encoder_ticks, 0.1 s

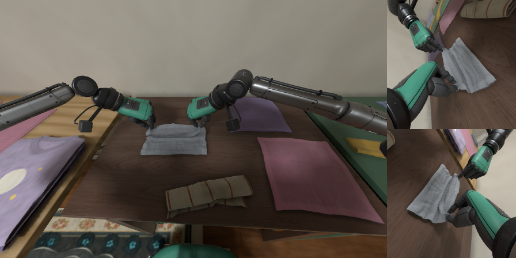R joints 96 37 -84 102 85 -53 -32, 554 -10 850, 31 -1 -95, 2 100 0, 0, tips 15 37 125, 16 53 126, 6 45 63, -10 43 56, -22 41 51. L joints 84 68 -72 106 106 -56 -63, 546 178 849, 31 0 -95, -3 100 -1, 0, tips 16 -38 125, 19 -54 127, 6 -45 63, -10 -43 56, -22 -42 51. Torso joints 154. Base. Head 3 32. Camera 203 -19 1196, 69 6 -72, 5 -100 -3
3141,2470,1097,3204,3017,1443,1689,0,15,37,125,16,53,126,6,45,63,-10,43,56,-22,41,51,3006,2817,1234,3259,3253,1413,1326,0,16,-38,125,19,-54,127,6,-45,63,-10,-43,56,-22,-42,51,154,0,0,2048,2082,2411

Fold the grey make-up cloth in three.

3138,2493,1087,3260,2952,1463,1729,0,16,51,120,19,38,120,6,45,63,-10,42,56,-22,41,51,2988,2861,1235,3318,3230,1471,1322,0,16,-53,120,19,-36,120,6,-45,63,-10,-43,56,-22,-42,51,154,0,0,2048,2082,2411
